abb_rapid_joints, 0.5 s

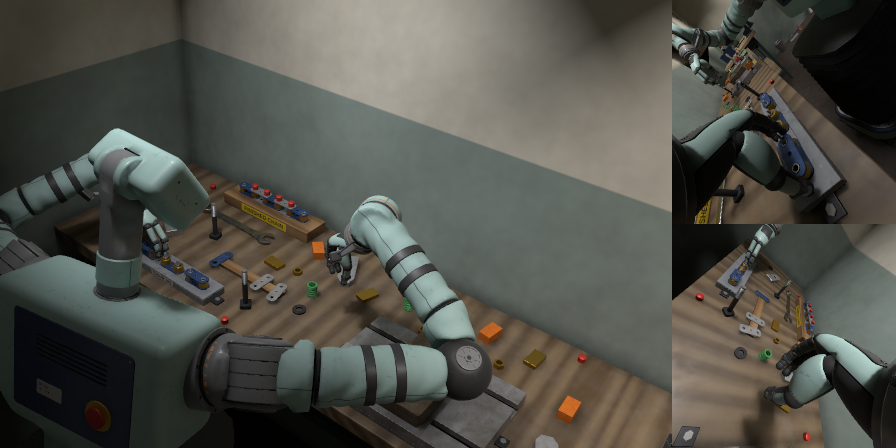R joints 66 76 -25 123 121 -88 33, 472 -185 126, 0 0 -100, 58 81 0, 26, tips 13 20 104, 17 59 105, 4 58 105. L joints 44 73 -13 107 148 -109 -26, 449 279 41, 2 -1 -100, 17 98 -1, 69, tips 13 1 104, 18 -80 105, 3 -80 106. Torso joints 147. Base. Camera -497 -643 942, 75 37 -55, 46 -89 4
T_ROB_R: MoveAbsJ [66.1,76.4,-25.2,122.7,120.7,-88.3,32.8], vmax, fine, tool0;
T_ROB_R: g_MoveTo 25.9;
T_ROB_R: Set_thumb [12.5,19.9,104.4];
T_ROB_R: Set_index [17.3,58.8,105.2];
T_ROB_R: Set_middle [3.7,58.1,104.9];
T_ROB_L: MoveAbsJ [43.7,72.6,-12.8,107.1,148.5,-109.1,-25.7], vmax, fine, tool0;
T_ROB_L: g_MoveTo 69.1;
T_ROB_L: Set_thumb [12.7,1.5,104.3];
T_ROB_L: Set_index [18.0,-80.3,105.4];
T_ROB_L: Set_middle [2.9,-80.2,105.6];
Set_torso [146.7];
Set_base [0.0,0.0,0.0];

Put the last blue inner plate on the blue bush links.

T_ROB_R: g_MoveTo 25.8;
T_ROB_R: Set_thumb [12.4,20.1,104.4];
T_ROB_L: MoveAbsJ [50.8,74.7,-15.0,110.6,142.0,-99.8,-10.0], vmax, fine, tool0;
T_ROB_L: g_MoveTo 73.1;
T_ROB_L: Set_thumb [12.7,3.6,104.3];
T_ROB_L: Set_index [18.1,-82.3,105.4];
T_ROB_L: Set_middle [3.4,-82.2,105.6];
Set_base [-0.1,0.0,0.0];
